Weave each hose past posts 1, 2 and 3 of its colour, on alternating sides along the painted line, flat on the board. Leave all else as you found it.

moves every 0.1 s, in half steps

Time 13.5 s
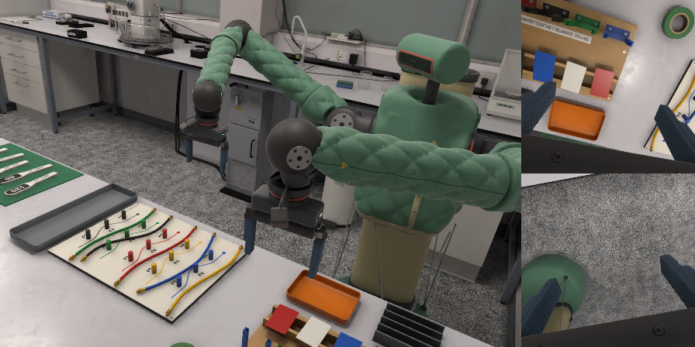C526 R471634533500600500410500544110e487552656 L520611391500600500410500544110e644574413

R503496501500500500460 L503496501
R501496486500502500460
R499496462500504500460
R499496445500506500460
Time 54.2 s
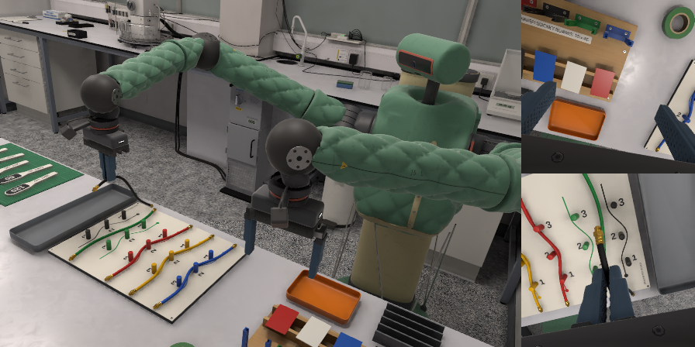C526 R417624474501600501417500556006e463557593 L520611391500600500410500544110e645573412

R483570436497510502500
R478570448498508501500 L502496503
R460558474498498501500
R441540501498486501500
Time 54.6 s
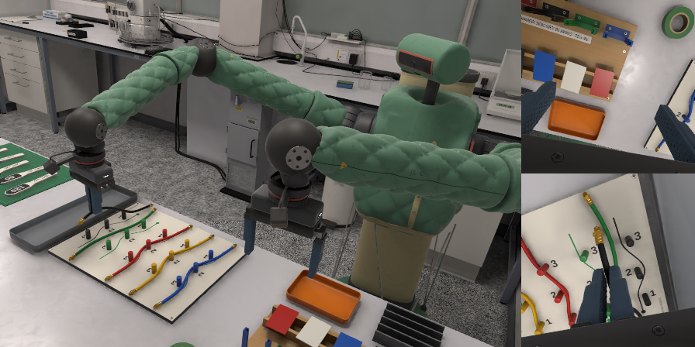C526 R410639463500600500419500558006e462560578 L520611391500600500410500544110e644573413

R430524523498480501500 L504496503
R431514532498480501500
R443522529501480502500
R463534520501482502500
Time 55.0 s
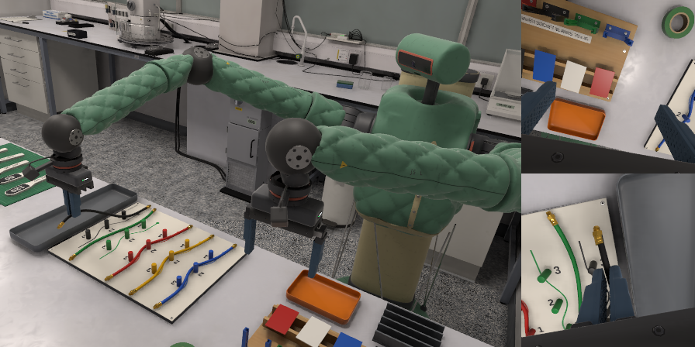C526 R396644468501600500412501547006e459566577 L520611391500600500410500544110e645573412

R499534498
R529528477500502500500 L504496500
R554512461500516500500 L504496500
R565504457500526500500
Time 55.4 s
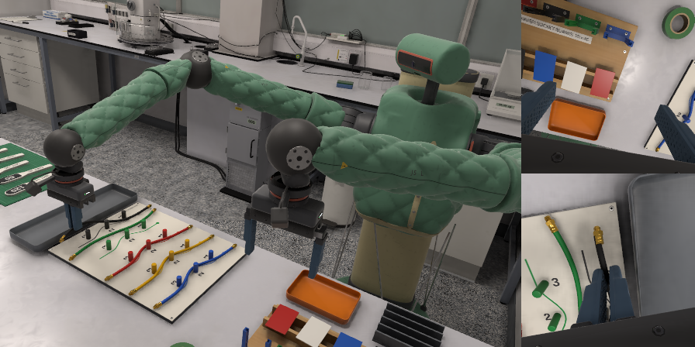C526 R397652465500600500410500544006e459567574 L520611391500600500410500544110e645573412

R542510472500530500500
R515524490500526500500
R494528501500516500500
R485522506498504501500 L501498502
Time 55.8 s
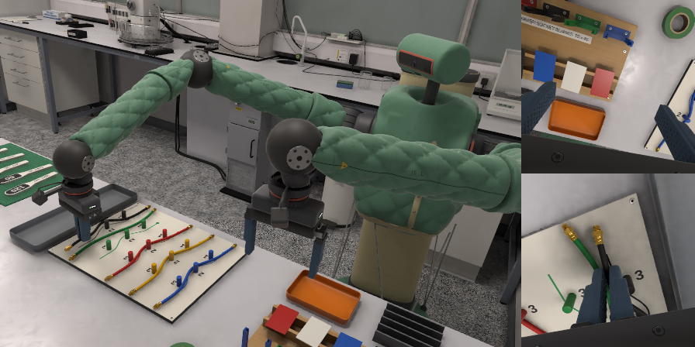C526 R404657460500600500421500561006e460567570 L520611391500600500410500544110e644573412

R490514506498492501500
R498512501500486500500
R502506492500484500500 L505494502
R501500486500486500528
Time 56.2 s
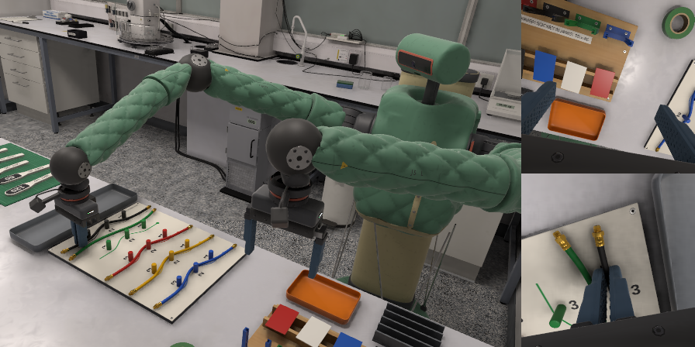C526 R402661460500600500416500555006e459569569 L520611391500600500410500544110e645573412

R501494490
hold
hold
hold
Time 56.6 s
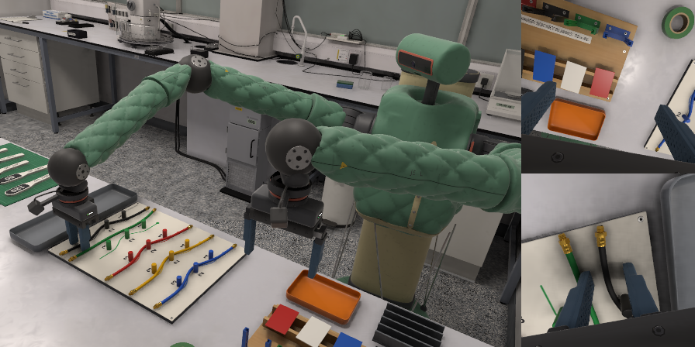C526 R402661458500600500415500552034e459570568 L520611391500600500410500544110e645573412

hold
R503496501
hold
hold
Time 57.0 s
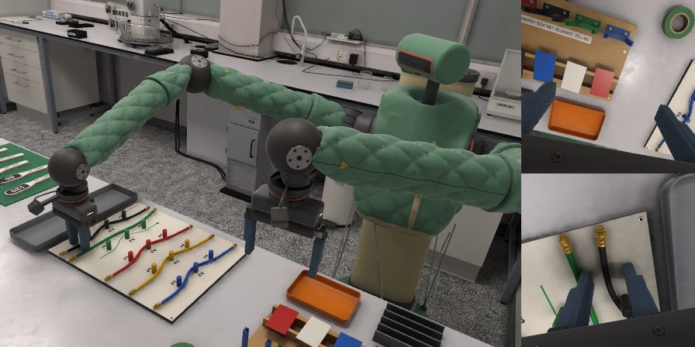C526 R402661458500600500415500552034e459570567 L520611391500600500410500544110e645573412

hold
hold
hold
R503492501
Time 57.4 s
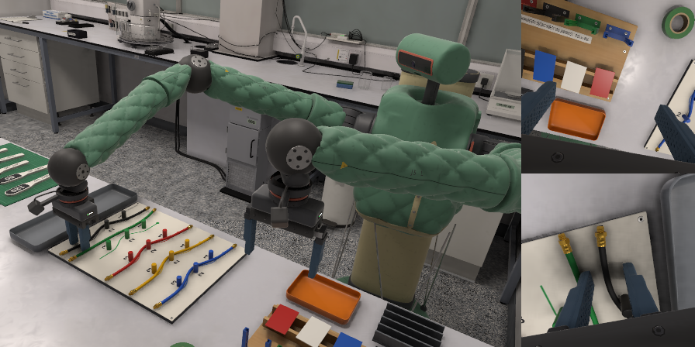C526 R402661458500600500415500552034e459570567 L520611391500600500410500544110e645573412

hold
hold
hold
R504476503501494502496
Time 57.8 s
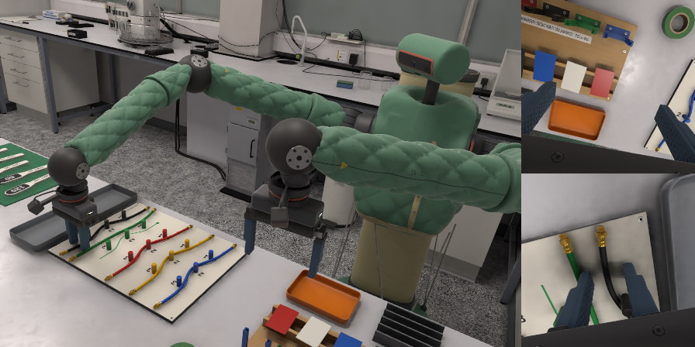C526 R402661458500600500415500552034e459570567 L520611391500600500410500544110e645573412

R505456502501488502500
R512438498500484500500
R520434496500484500500
R529454491500484500500
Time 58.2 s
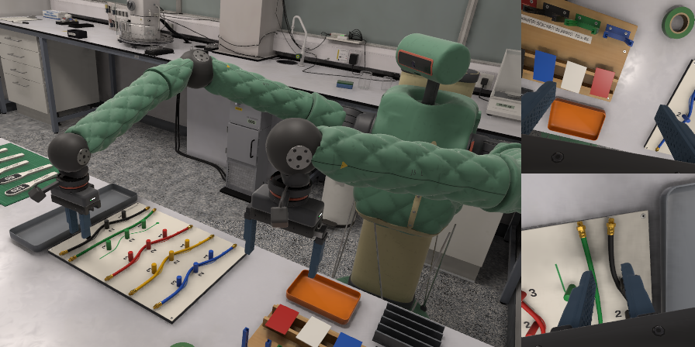C526 R403651458500600500410500544030e460566569 L520611391500600500410500544110e645573412

R535480490500488500500
R526494493500494500500
R508494498500498500500
hold
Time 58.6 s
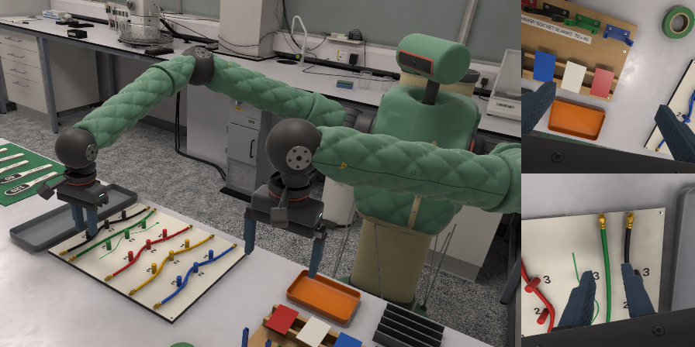C526 R408648456500600500407500537030e461564570 L520611391500600500410500544110e644574412

hold
R504534495500514500490
R504566491500526500500
R503558494500518500500
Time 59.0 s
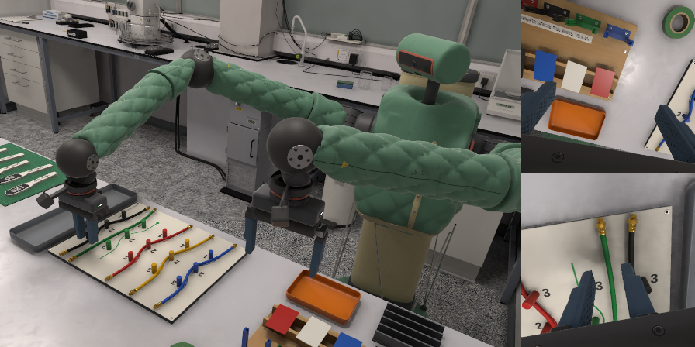C526 R408656455500600500411500546024e461566567 L520610391500600500410500544110e645573412

R501530497
R501512502
R504502503
R504498503
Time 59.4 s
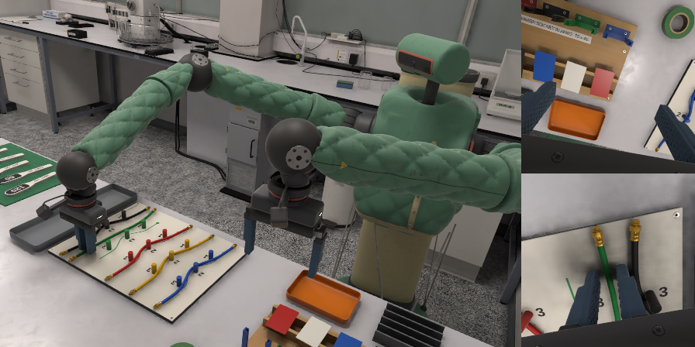C526 R408661454500600500412500548020e460568566 L520611391500600500410500544110e645573412

R504498503500502500500 L503498501
R503498501500502500480
hold
hold
